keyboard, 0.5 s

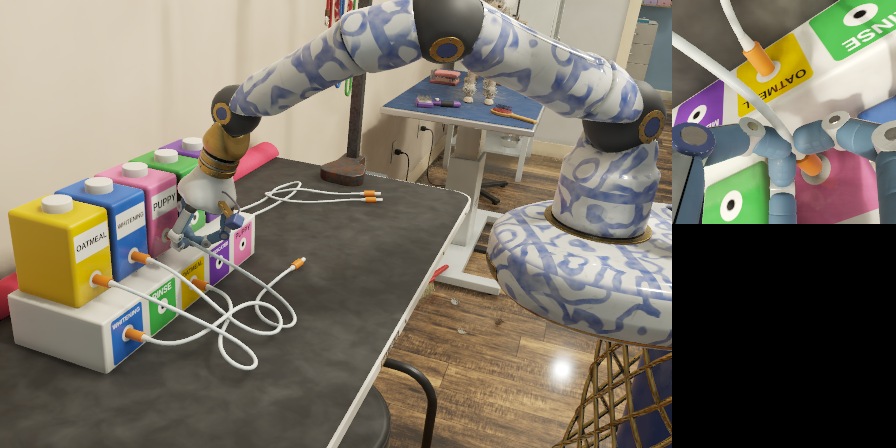R -210 472 955, -32 94 11, -94 -31 -14, 1, tips 0 -3 131, 11 9 132, -7 3 131. Base. Camera 582, 3 40 92, 100 -7 0

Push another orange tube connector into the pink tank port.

> a11 f2 w5 z20
